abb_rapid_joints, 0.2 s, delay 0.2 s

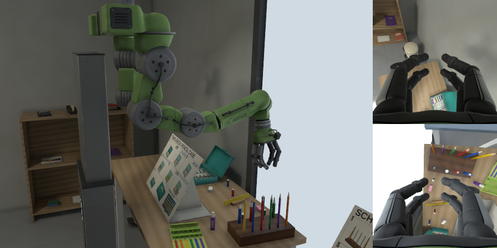R joints -1 -15 76 46 125 127 -52, 529 -228 1020, 9 -16 -98, -99 -10 -7, 25, tips 18 -20 147, 18 20 147, -18 21 146, -18 -21 146. L joints 55 -5 77 80 131 132 -119, 380 621 1322, 42 61 -67, 90 -35 25, 25, tips 18 21 147, 18 -20 147, -18 -20 147, -18 20 147. Torso joints 837. Base. Camera -227 -1258 1489, 36 90 -24, 93 -37 0
T_ROB_R: MoveAbsJ [-1.2,-14.9,76.3,45.8,125.2,127.4,-52.1], vmax, fine, tool0;
T_ROB_R: g_MoveTo 24.6;
T_ROB_R: Set_thumb [18.4,-20.1,146.6];
T_ROB_R: Set_index [18.4,20.5,146.8];
T_ROB_R: Set_middle [-18.4,20.6,146.4];
T_ROB_R: Set_ring [-18.4,-20.6,146.4];
T_ROB_L: MoveAbsJ [54.6,-4.7,76.6,80.5,131.1,132.1,-118.5], vmax, fine, tool0;
T_ROB_L: g_MoveTo 25.0;
T_ROB_L: Set_thumb [18.4,20.5,146.8];
T_ROB_L: Set_index [18.4,-20.5,146.8];
T_ROB_L: Set_middle [-18.4,-20.5,146.8];
T_ROB_L: Set_ring [-18.4,20.4,146.8];
Set_torso [837.3];
Set_base [0.0,0.0,0.0];

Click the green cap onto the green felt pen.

T_ROB_R: MoveAbsJ [-4.5,-16.4,73.2,47.7,127.4,116.8,-60.0], vmax, fine, tool0;
T_ROB_R: Set_thumb [18.4,-19.8,146.7];
T_ROB_R: Set_index [18.4,20.9,147.0];
T_ROB_R: Set_middle [-18.4,20.8,146.6];
T_ROB_R: Set_ring [-18.4,-20.8,146.6];
T_ROB_L: g_MoveTo 25.1;
T_ROB_L: Set_thumb [18.4,20.8,147.1];
T_ROB_L: Set_index [18.4,-20.8,146.9];
T_ROB_L: Set_middle [-18.4,-20.8,146.9];
T_ROB_L: Set_ring [-18.4,20.7,146.9];
Set_base [-0.1,0.1,0.0];
